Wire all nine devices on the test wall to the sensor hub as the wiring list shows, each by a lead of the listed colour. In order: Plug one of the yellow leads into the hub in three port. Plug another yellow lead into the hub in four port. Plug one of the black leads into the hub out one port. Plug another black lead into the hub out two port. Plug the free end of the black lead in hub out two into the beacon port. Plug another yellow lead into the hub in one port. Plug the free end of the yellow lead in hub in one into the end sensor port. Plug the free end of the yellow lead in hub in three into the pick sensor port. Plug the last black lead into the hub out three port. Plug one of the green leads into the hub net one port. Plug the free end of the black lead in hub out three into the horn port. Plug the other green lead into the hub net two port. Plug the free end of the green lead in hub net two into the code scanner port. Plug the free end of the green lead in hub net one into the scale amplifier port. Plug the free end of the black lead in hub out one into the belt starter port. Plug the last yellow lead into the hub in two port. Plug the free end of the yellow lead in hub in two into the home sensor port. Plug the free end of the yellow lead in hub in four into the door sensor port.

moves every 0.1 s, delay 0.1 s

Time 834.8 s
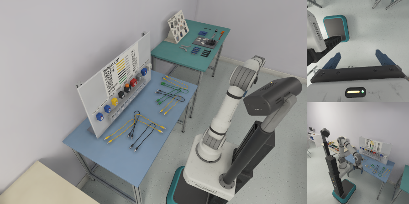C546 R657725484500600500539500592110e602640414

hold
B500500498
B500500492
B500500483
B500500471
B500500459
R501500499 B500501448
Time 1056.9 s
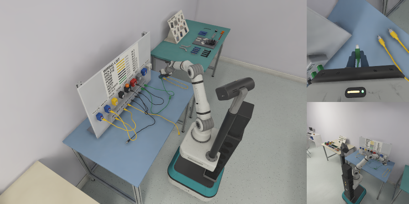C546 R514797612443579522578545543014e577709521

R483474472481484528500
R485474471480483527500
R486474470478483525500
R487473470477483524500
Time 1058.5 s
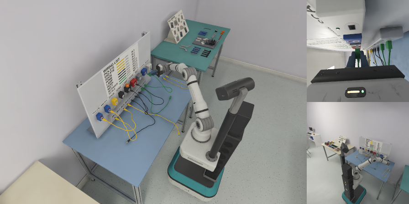C546 R490769587416500446500600500014e569730539

hold
hold
hold
hold
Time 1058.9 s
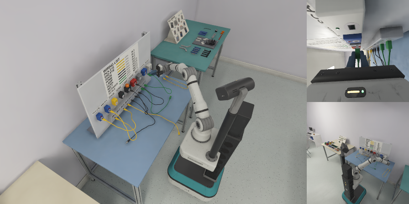C546 R490769587416500446500600500014e569729539

hold
hold
hold
R498499501
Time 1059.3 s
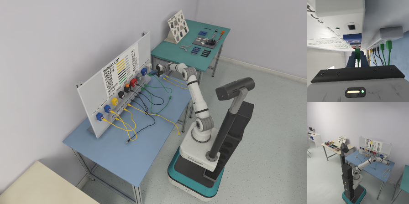C546 R490769587416500446500600500014e569729539

R496498502
R494499502
R494499502
R495499503
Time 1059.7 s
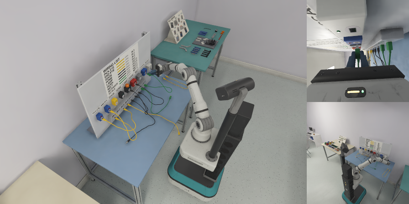C546 R489769587416500446500600500014e568730540

R495499503
R495500503
R495500503
R494500504
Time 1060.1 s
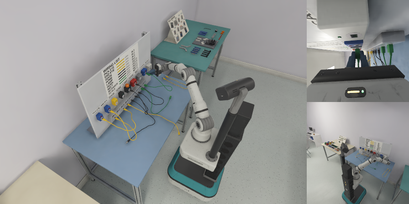C546 R487769588416500446500600501014e567732540

R494500504
R494500504
R492501505
R491501505500501500500
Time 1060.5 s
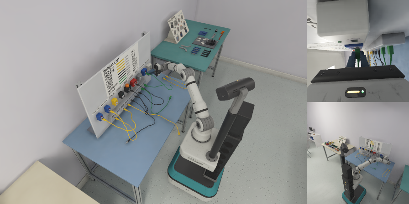C546 R485769589417500445500600500014e566734541

R491501505
R499501501500501500500
hold
hold
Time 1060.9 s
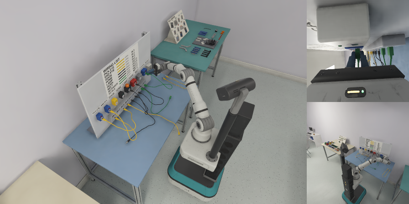C546 R484769590417500444500600501014e565735542

hold
hold
hold
R500500500
R501500500
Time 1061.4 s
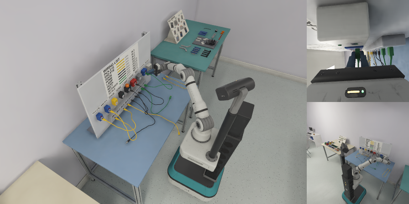C546 R484769590417500445500600500014e566734542

hold
hold
R502501500499500499514
R502501500499500499513
R502501500500500500500
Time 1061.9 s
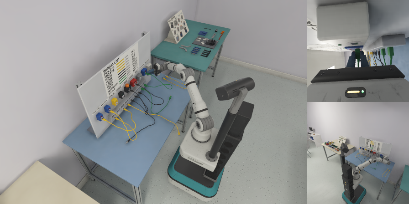C546 R484769590416500445500600500014e566734541

hold
hold
hold
hold
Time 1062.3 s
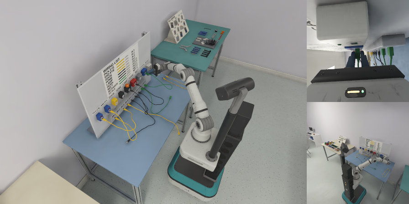C546 R485769590416500445500600500025e566734541

hold
R505499502
R514499507500500499500
R529500509502503498500
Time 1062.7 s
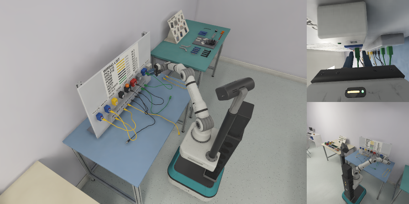C546 R486769590416500445500600500027e566734541

R544501505506507496500
R552502496511512492500
R554503487516518488500
R551505482519522484500
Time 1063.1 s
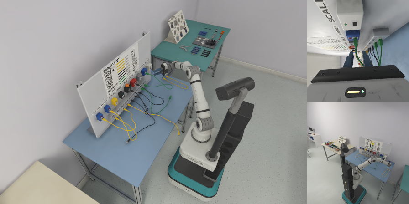C546 R503770591411512456508599510027e576725538

R548505480520523481500
R545506482518523479500
R543507483516523477500
R541506482514523476500
